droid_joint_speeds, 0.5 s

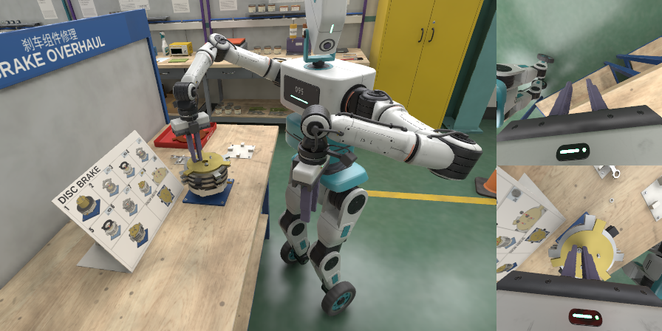R joints 120 19 -127 80 -56 72 135, 525 -125 159, 0 0 -100, -100 -2 0, 12. L joints 93 75 -77 115 98 -104 -19, 380 361 189, 0 0 -100, 86 50 0, 36. Torso joints 397. Base. Camera 767 798 707, -37 -75 -54, -88 47 -6

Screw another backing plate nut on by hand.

[-0.01, 0.00, 0.01, -0.01, 0.00, 0.00, 0.03, 0.79, 0.00, 0.00, 0.00, 0.00, 0.00, 0.00, 0.00, 0.72, 0.000, 0.000, 0.000, 0.000]
